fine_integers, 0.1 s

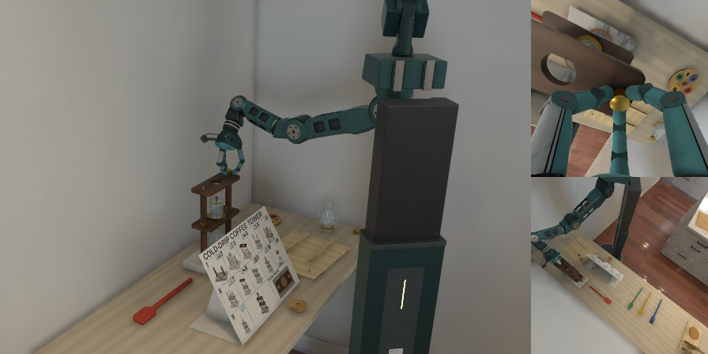R 437 462 331, -1 1 -100, 73 -68 -1, 21, tips 0 -18 151, 16 9 151, -17 10 151. Base. Camera -1635 703 1094, 92 -17 -35, -17 -98 3
43660,46238,33119,-28697,-12569,36,2071,0,-1782,15079,1569,906,15063,-1733,1001,15143,0,0,0

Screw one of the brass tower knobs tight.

43707,46221,33085,-30610,-6914,-94,272,0,609,13650,-1561,-883,12723,1543,-885,12701,-2,0,-5
